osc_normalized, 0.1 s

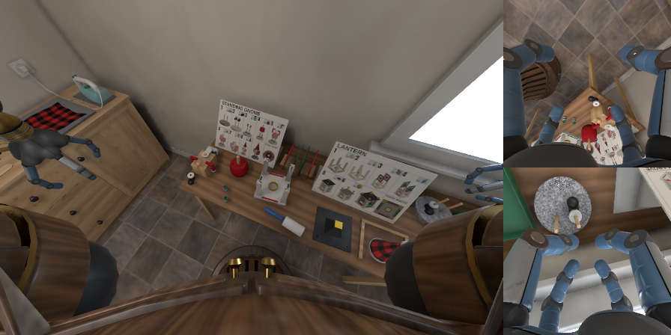R 401 -921 244, 17 14 -98, 96 22 19, 43, tips 0 -31 179, 31 0 179, 0 32 179, -31 0 179. L 440 647 343, 0 0 -100, 45 89 0, 130, tips 0 75 179, 74 0 179, 0 -74 179, -75 0 179. Base. Head 0 57. Camera 103 -1 869, 54 0 -84, 0 -100 0

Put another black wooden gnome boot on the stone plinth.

[0.002, 0.010, 0.176, 0.000, 0.000, 0.000, 0.56, 0.000, 0.000, 0.000, 0.000, 0.000, 0.000, 0.000, 0.000, 0.000, 0.000, 0.000, 0.000, 0.000, 0.000, 0.000, 0.000, 0.000, 0.000, -0.34, 0.000, 0.000, 0.000, 0.000, 0.000, 0.000, 0.000, 0.000, 0.000, 0.000, 0.000, 0.000, 0.000, 0.000, 0.000, 0.000, 0.000]
